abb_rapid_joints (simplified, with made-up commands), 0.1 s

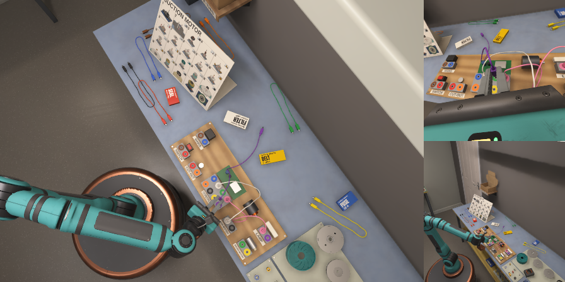R joints 71 -21 133 66 57 83, 365 -363 134, 85 -11 -52, -13 -99 0, 11. Base. Camera 328 -370 1268, 18 14 -97, 57 -82 -1
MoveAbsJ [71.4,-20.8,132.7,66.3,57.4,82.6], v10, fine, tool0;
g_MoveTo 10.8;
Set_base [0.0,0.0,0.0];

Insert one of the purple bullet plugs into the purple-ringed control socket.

MoveAbsJ [74.2,-19.0,136.5,69.0,57.2,75.5], v300, fine, tool0;
g_MoveTo 0.0;
